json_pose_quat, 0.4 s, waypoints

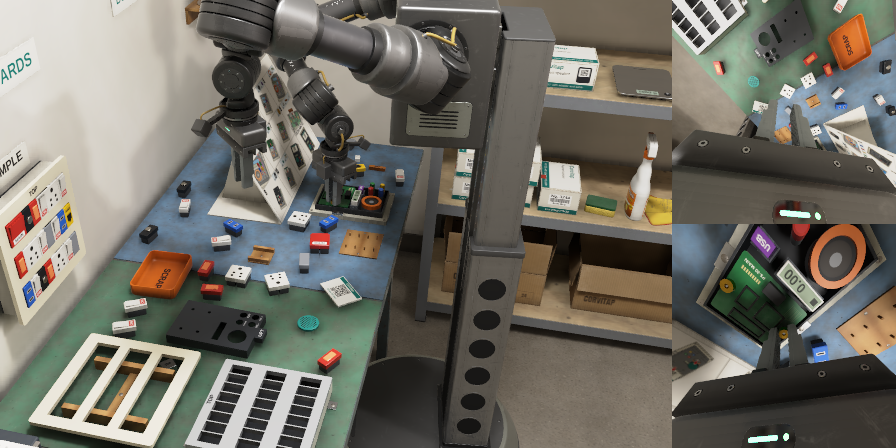R 261 -135 43, 0 0 -100, -75 66 0, 12. L 399 255 324, 0 0 -100, 61 -79 0, 20. Base. Camera 139 1442 1045, 6 -82 -56, -100 -8 2
{"right": {"position": [0.261, -0.135, 0.043], "rotation": [0.001, -0.414, 0.910, -0.002], "gripper": 0.012}, "left": {"position": [0.399, 0.255, 0.324], "rotation": [0.001, -0.947, -0.320, 0.000], "gripper": 0.020}, "base": [0.000, 0.000, 0.000]}

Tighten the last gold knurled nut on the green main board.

{"right": {"position": [0.260, -0.135, 0.042], "rotation": [0.002, -0.417, 0.909, -0.002], "gripper": 0.027}, "left": {"position": [0.400, 0.255, 0.324]}}
